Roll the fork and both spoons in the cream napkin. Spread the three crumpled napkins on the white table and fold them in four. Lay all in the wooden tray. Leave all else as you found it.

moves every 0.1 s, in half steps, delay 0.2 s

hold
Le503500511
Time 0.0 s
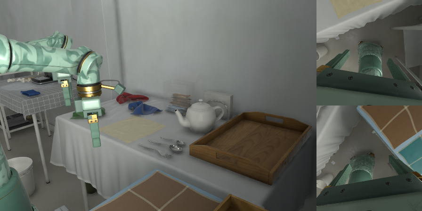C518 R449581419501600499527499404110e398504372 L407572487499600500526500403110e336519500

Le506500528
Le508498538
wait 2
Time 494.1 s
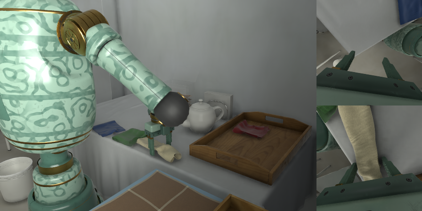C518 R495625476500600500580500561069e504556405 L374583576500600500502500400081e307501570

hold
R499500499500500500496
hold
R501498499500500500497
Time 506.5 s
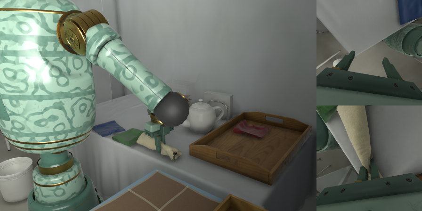C518 R495624476500600500579500561008e504556405 L374583576500600500502500400081e307501570

R501480499
R501474499
R501470499
R503470497
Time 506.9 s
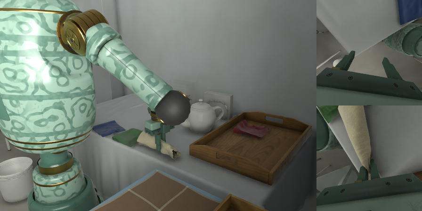C518 R495622475500600500579500561008e505555405 L374583576500600500502500400081e307501570

R501470499
R501474499500500500497
R501478499
R501482499
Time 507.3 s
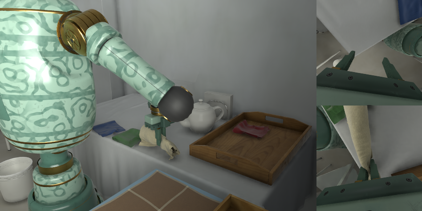C518 R496616475500600500579500561008e507552404 L374583576500600500502500400081e307501570

R501488499
R501494499
R500498500
hold
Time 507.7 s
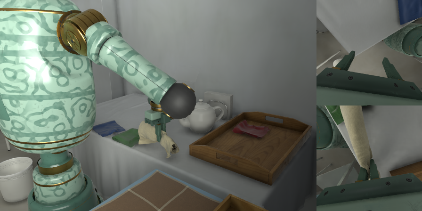C518 R496612475500600500579500561007e508550404 L374583576500600500502500400081e307501570

hold
R500498500
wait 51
R503490497
R506478494
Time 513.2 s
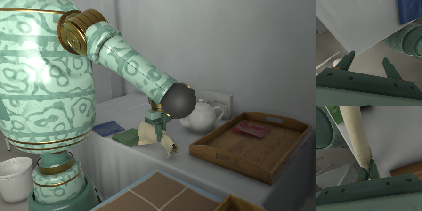C518 R496612475500600500579500561007e508550404 L374583576500600500502500400081e307501570

R511466491
R517456488
R522450485
R524448484
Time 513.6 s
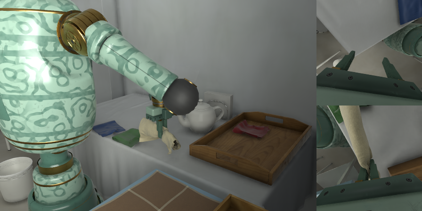C518 R498607473500600500579500561007e510547403 L374583576500600500502500400081e307501570

R527454484
R528464482
R534474479500502500500
R538482475500504500500
